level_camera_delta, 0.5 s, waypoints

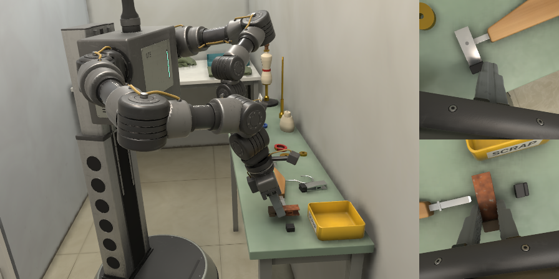R 148 541 831, 35 93 0, 1 0 -100, 23. L 116 510 1130, 31 93 -21, -55 0 -84, 0. Base. Camera 1373, -2 38 93, 100 6 0

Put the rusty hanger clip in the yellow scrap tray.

R565454466500536501477 L500500500500500500501
